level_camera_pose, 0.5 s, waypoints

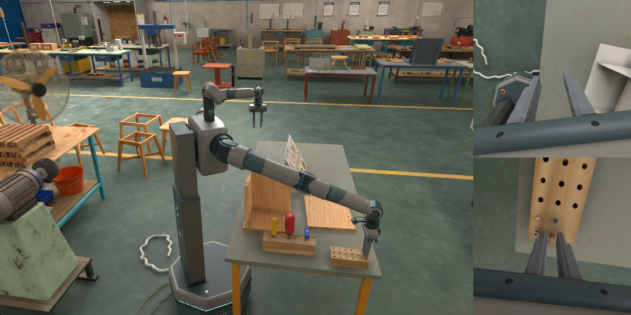R 631 1153 1266, 0 100 0, 15 0 99, 16. L 148 874 2346, 0 100 0, 99 0 11, 42. Base. Camera 1220, -1 44 90, 100 1 0
R658788566500600500515500599016 L537718837500600500599500511042 B500500500

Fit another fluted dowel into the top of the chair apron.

R658790567500600500515500599016
